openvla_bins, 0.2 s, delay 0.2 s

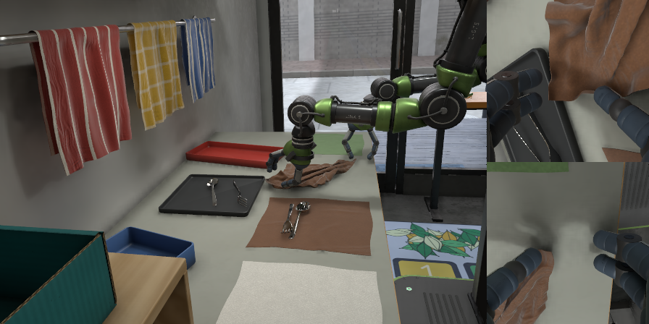R 409 -25 1479, 2 99 13, 96 2 -27, 44, tips 0 -32 145, 12 30 147, -12 30 147. L 109 41 1294, -42 57 71, 56 78 -29, 44, tips 0 31 146, 12 -30 147, -12 -30 147. Base. Camera 515, -6 -94 -33

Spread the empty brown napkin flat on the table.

127 116 126 128 132 129 90 128 128 128 128 128 128 128 128 128 119 120 123 128 128 128 90 128 128 128 128 128 128 128 128 128 128 128 128
